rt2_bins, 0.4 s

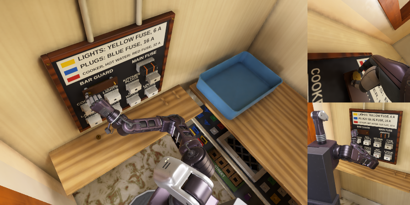R 573 -100 1195, 97 -26 0, 15 57 81, 10, tips 13 24 104, 12 55 105, 5 38 53, -9 35 47, -18 35 43. Base. Camera 95 136 1906, 31 -46 -83, -76 -65 8

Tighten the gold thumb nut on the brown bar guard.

0 128 128 128 157 120 128 255 128 128 128 128 128 128 128 128 128 128 128 128 128 128 128 128 128 128
